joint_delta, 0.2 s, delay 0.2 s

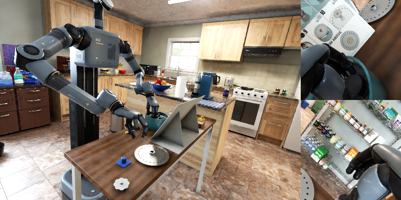R joints 27 62 -67 94 -29 -34 104, 617 -239 148, 42 -2 -91, 90 12 42, 40, tips 17 19 123, 26 76 125, 6 75 125, -13 40 66. L joints 0 51 -49 117 7 -46 43, 437 157 85, 0 0 -100, -92 39 0, 40, tips 16 -17 124, 26 -74 125, 6 -74 125, -14 -43 56. Torso joints 815. Camera 955 -721 451, -51 83 -24, 84 54 9

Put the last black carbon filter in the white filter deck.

R500500500500500500500501t500499500i500499500m500501500r500500501 L500500500500500500500511t501505500i501494500m500494500r500501505
